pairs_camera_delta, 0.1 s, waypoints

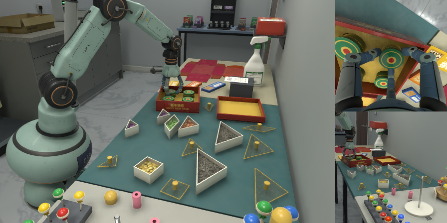R 15 -100 1326, -2 89 45, 37 -41 83, 52, tips 0 -33 146, 30 17 146, -29 17 146. Base. Camera 537, 0 -90 -44

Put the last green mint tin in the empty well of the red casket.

position x=+0 y=+0 z=+0 rotation rx=+0.0 ry=-0.1 rz=+0.2 grip=-14 thumb thumb_x=+0 thumb_y=+0 thumb_z=+0 index index_x=-1 index_y=+0 index_z=+0 middle middle_x=+1 middle_y=+0 middle_z=-1
